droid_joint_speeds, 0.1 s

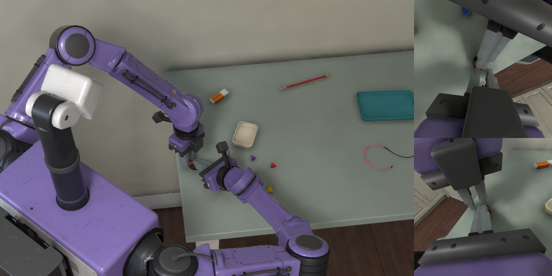R joints 80 45 71 106 135 16 -74, 479 14 24, 16 86 -48, 98 -18 0, 0. L joints 122 8 40 98 -39 -57 -15, 473 51 23, 0 0 -100, -100 2 0, 17. Torso joints 694. Camera -395 -695 1575, 49 38 -79, 62 -79 0

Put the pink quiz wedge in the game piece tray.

[0.00, 0.00, 0.00, 0.00, 0.00, 0.00, 0.00, 1.00, -0.03, -0.02, -0.02, -0.02, -0.02, 0.03, -0.01, 0.82, 0.000]
